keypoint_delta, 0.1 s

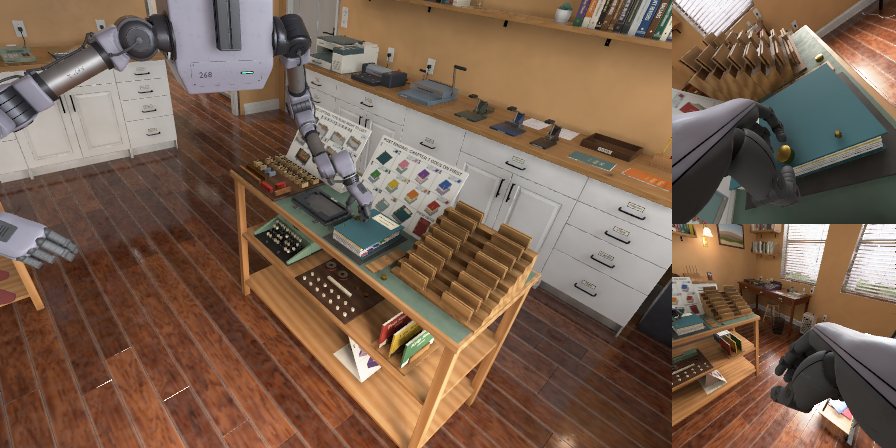R -528 560 649, 33 85 41, 90 -15 -41, 14, tips 15 32 125, 22 62 125, 5 61 126, -11 40 66, -27 37 60. L 151 811 1236, -1 100 1, -81 -1 58, 20, tips 16 -22 108, 23 -71 109, 5 -44 74, -11 -40 66, -27 -38 59. Base. Camera 867, 5 56 82, 100 -8 0

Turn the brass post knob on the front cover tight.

R500500500504499498496501502t500500500i500500500r500500500l500500500 L498500499500501482505499522t500499500i501500500m500500500r500500500l500501499 B500500500
